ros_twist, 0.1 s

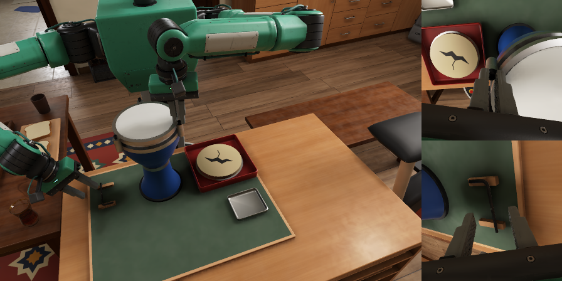R 498 -258 70, -4 51 -86, 8 -86 -51, 43. L 523 43 296, 0 0 -100, -16 -99 0, 8. Base. Camera 1113 7 753, -72 14 -68, 23 97 -4

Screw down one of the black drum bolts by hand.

right_twist: {linear: {x: 0.000, y: 0.000, z: 0.000}, angular: {x: 0.00, y: 0.00, z: 0.00}}
right_gripper: {position: 0.043}
left_twist: {linear: {x: 0.000, y: 0.000, z: 0.000}, angular: {x: -0.01, y: -0.01, z: -1.69}}
left_gripper: {position: 0.000}
cmd_vel: {linear: {x: 0.000, y: 0.000}, angular: {z: 0.00}}
